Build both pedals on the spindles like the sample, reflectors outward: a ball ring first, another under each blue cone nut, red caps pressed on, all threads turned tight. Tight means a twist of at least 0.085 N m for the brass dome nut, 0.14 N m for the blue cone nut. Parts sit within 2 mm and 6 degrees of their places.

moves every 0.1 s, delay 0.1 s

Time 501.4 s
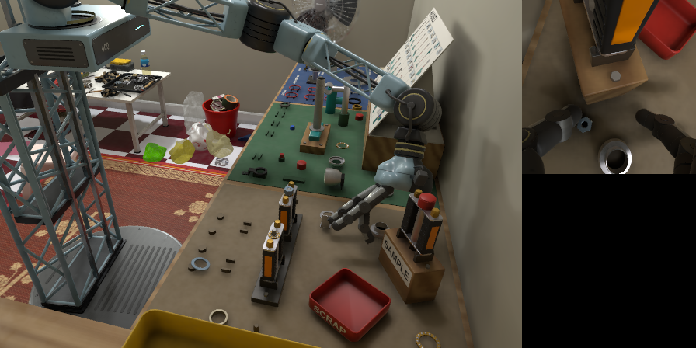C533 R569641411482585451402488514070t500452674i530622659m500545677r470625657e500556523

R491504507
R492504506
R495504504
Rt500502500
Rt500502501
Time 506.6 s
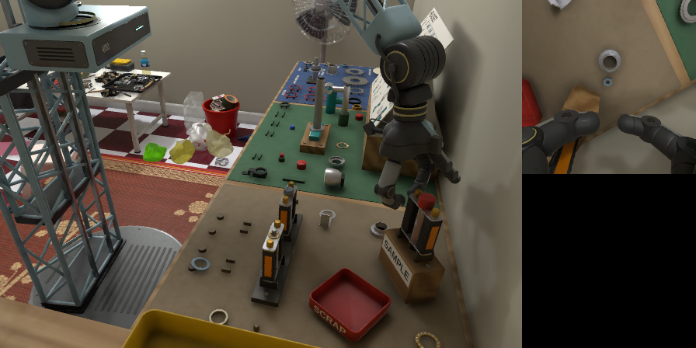C533 R573618415512599488580497559020t500477658i530625657m500520660r470624658e503487497

R499538500
R499523500
R499510500500500500500
R499503501
hold
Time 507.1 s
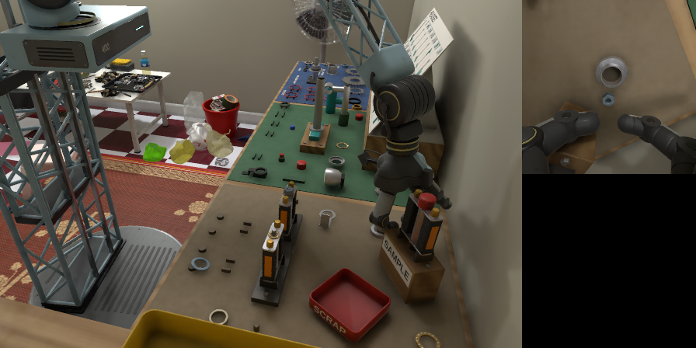C533 R573635414513598488580497560020t500477658i530625657m500520660r470624658e505497492

hold
R500513500e502510502
R500524501
R500528501
R501520500
R499511500
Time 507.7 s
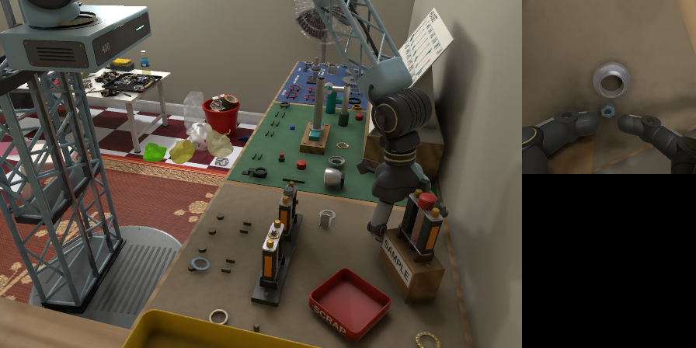C533 R573643415513599489580497560020t500477658i530625657m500520660r470624658e506503492

R500504500
hold
Rt500501500m500499500
Rt500505500m500495500
hold
Rm500495500
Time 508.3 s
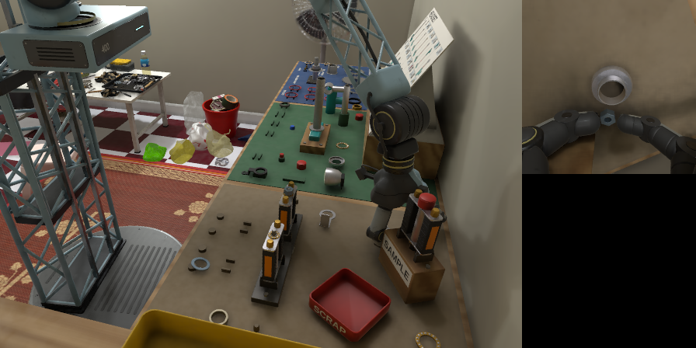C533 R573646415513598488580497560018t500478658i530625657m500519660r470624658e507505491

Rt500504500m500495500
Rt500500499i500499501m500498499
Rt500501498i500495504m500495497r500497502
Rt500502497i500493506m500494496r500492506
Rt500504498i500493506m500494497r500490508
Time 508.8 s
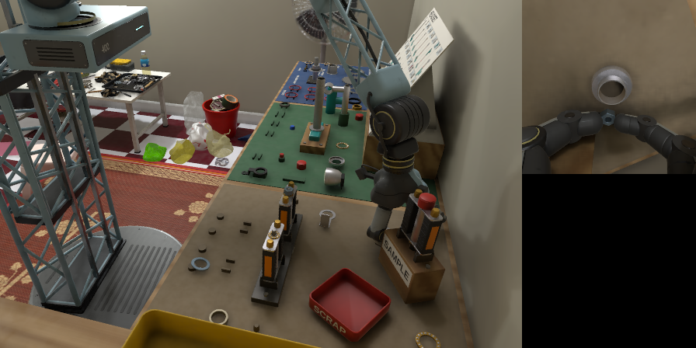C533 R573646415513598488580497560012t500480658i530622659m500516660r470621660e507504491

Ri500492506r500493506
Ri500492506r500496503
Ri500492506
Ri500492505r500498501
R499500500i500492505
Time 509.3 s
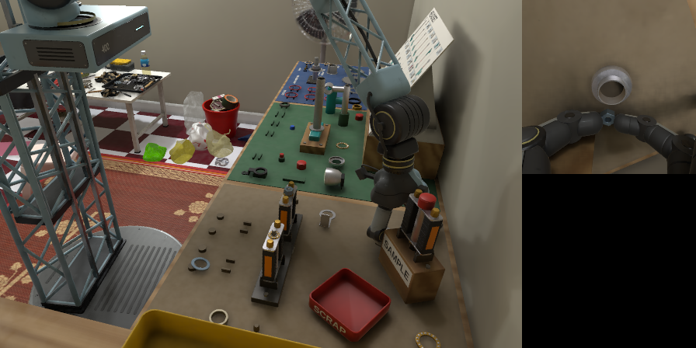C533 R573645415513598488580497560012t500480658i530613667m500516660r470610669e507504491

R498491499i500492505
R495480499i500492505r500496502
R484468497i500492504r500495503e494468507
R469461494500501500500r500494503e490456507
R454464491i500495502r500495503
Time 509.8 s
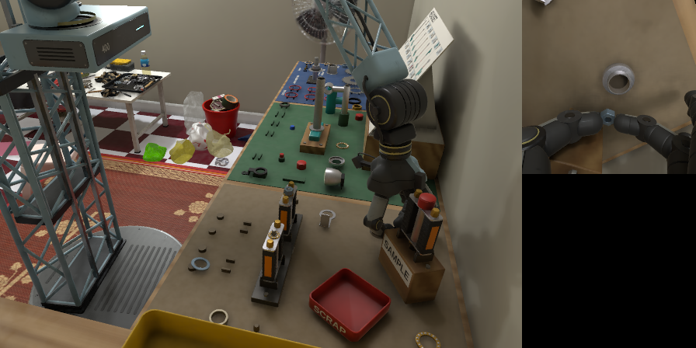C533 R568635414513598488580496560012t500480658i530601674m500516660r470604672e505497492

R443472489500501501500i500495502r500496502
R438477486500502501500r500496502e482453490
R438478484e481457487
R440476480e480459483
R442475476500501501500r500498501e479462479
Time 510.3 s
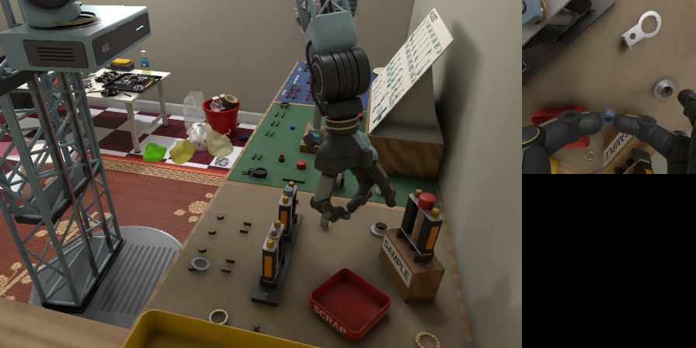C533 R538620408514598488581496558012t500480658i530595676m500516660r470599675e496471488

R446474470500502501500e479467477
R450474466e480473477
R455478463501502501500
R461486465
R474501476500501501500
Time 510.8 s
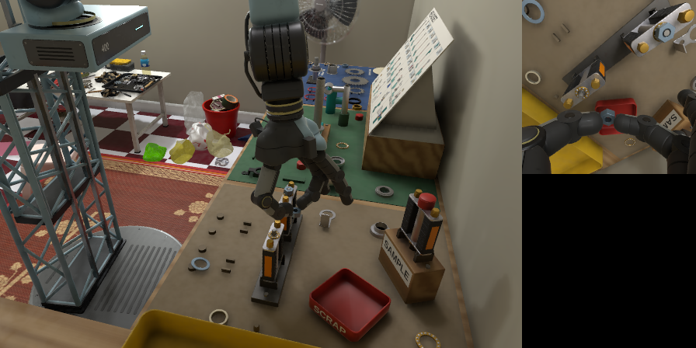C533 R514608393513598488582496557012t500480658i530595676m500516660r470597676e485454475

R487512488
R496512497
hold
hold
hold
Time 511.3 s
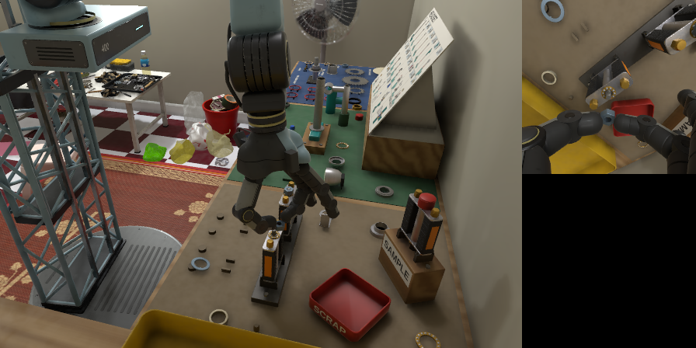C533 R507610386512598488583496556012t500480658i530595676m500516660r470597676e483454467

R497505505500501501500
R494508510
R495510510500500501500e503502505
R497510505e503504503
R499510502
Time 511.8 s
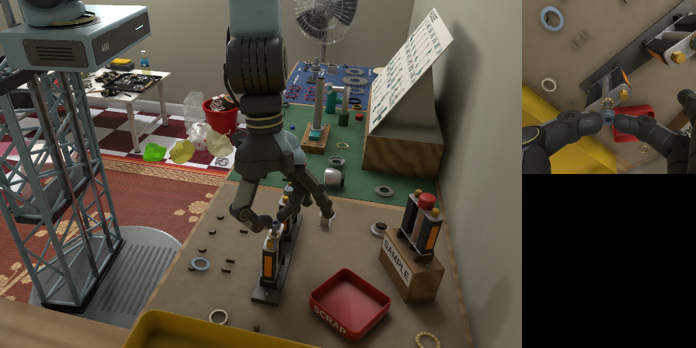C533 R505613389511599487583498555012t500480658i530595676m500516660r470597676e484454468

R499508500
R499506500
R500506500500502500500
R501505500500514500500
R501503500500527500500
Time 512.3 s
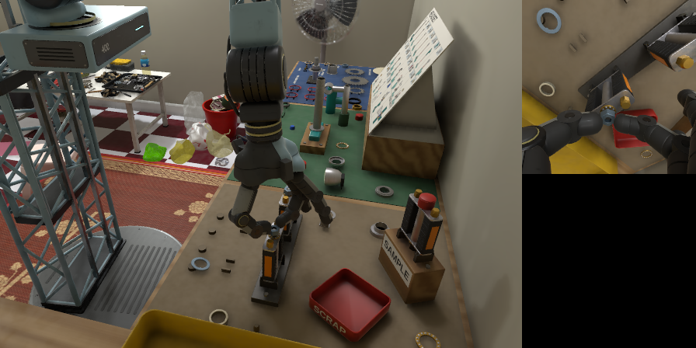C533 R504616389511599488584498554012t500480658i530595676m500516660r470597676e485456467

R501503500500534500500e520521533
R501503500500535500500
R501503500500535501500
R501503499500535501500
R501503499499535500500e516528527
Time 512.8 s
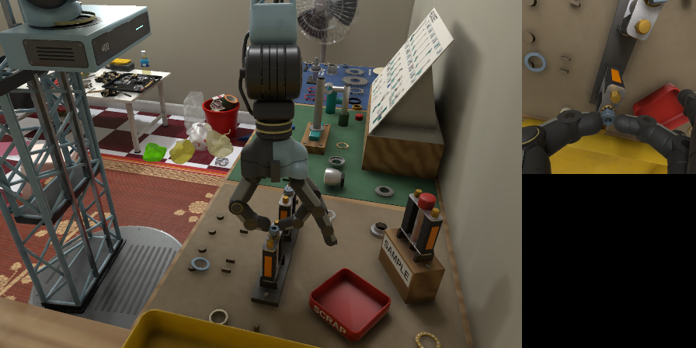C533 R505616389501599484600498495012t500481658i530595676m500516660r470597676e494466481

R501503499499535500500
R501503499500536500500
R501503499500537500500e511528515
R500503498500537500500
R500503498500538500500e509527508
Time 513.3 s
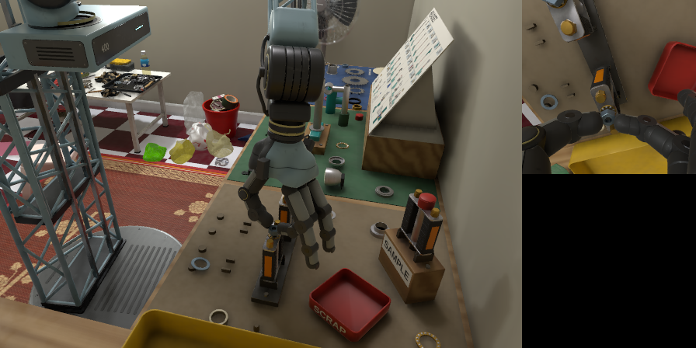C533 R505616389491599486576498435012t500481658i530595676m500516660r470597676e500480492

R500503498500536500500
R500503499499523501500
R500503499500509500500
R500503499500502500500
hold
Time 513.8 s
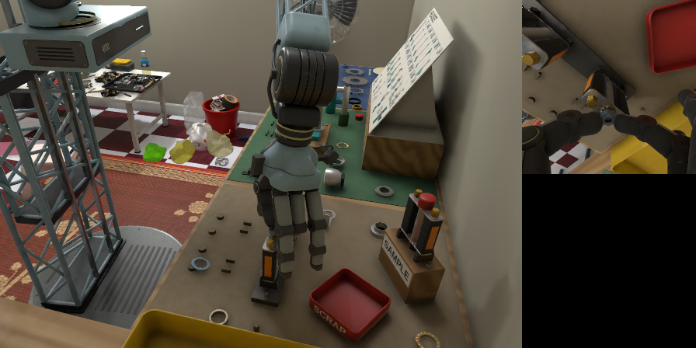C533 R505616389486599491544498410012t500480658i530595676m500516660r470597676e503489494

hold
R500503500500498500500t500503499m500495498r500499500
R500503500501494500500t500501500m500498500
R500503499503481500500t500499500m500501500r500501500
R500503499506467500500r500501500e494482485
